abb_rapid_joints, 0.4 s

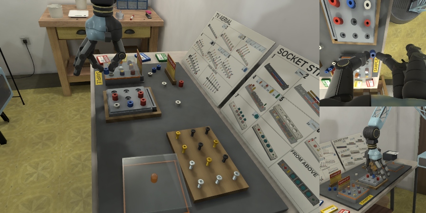R joints -13 39 50 119 -41 43 -97, 387 446 138, -4 0 -100, -99 -10 4, 14, tips 0 -19 176, 30 98 175, 0 18 178, -30 101 174. Torso joints 566. Camera 434 -233 483, 19 77 -61, 98 -18 7
MoveAbsJ [-12.9,38.6,50.2,119.0,-40.9,43.2,-96.5], vmax, fine, tool0;
g_MoveTo 14.1;
Set_thumb [0.0,-19.0,175.8];
Set_index [30.3,98.5,175.0];
Set_middle [0.0,18.4,178.1];
Set_ring [-30.3,101.4,173.7];
Set_torso [566.4];

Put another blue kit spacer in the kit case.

MoveAbsJ [-9.9,40.2,45.9,116.6,-39.4,41.9,-92.7], vmax, fine, tool0;
g_MoveTo 0.6;
Set_thumb [0.0,-12.8,174.0];
Set_index [30.3,96.5,175.6];
Set_middle [0.0,9.5,175.0];
Set_ring [-30.3,99.6,174.4];
